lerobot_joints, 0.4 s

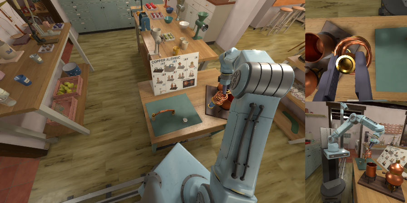R joints -35 46 -13 74 -43 100 -74, 570 202 1057, -17 -47 -86, -94 33 1, 23. Torso joints 575. Camera -11 234 1549, 37 38 -84, 72 -70 0
{"j1.pos": -35.3, "j2.pos": 45.7, "j3.pos": -12.8, "j4.pos": 73.7, "j5.pos": -42.8, "j6.pos": 100.3, "j7.pos": -73.8, "grip.pos": 32, "t1.pos": 575.1}

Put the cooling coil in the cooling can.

{"j1.pos": -27.0, "j2.pos": 50.7, "j3.pos": -12.2, "j4.pos": 60.1, "j5.pos": -48.6, "j6.pos": 99.2, "j7.pos": -93.5, "grip.pos": 19, "t1.pos": 575.2}
